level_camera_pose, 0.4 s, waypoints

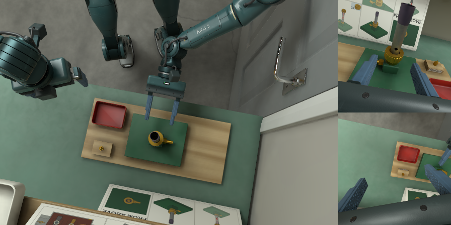R -255 710 166, 0 100 0, 97 0 23, 110. L -24 909 118, -20 28 -94, -98 -1 21, 64. Base. Camera 1016, 0 99 15, 100 0 0
R436677291500600500597500523110 L494727280480528406402499521064 B500500500

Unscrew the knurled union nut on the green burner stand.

R436678291 L491732266479527406402499522064
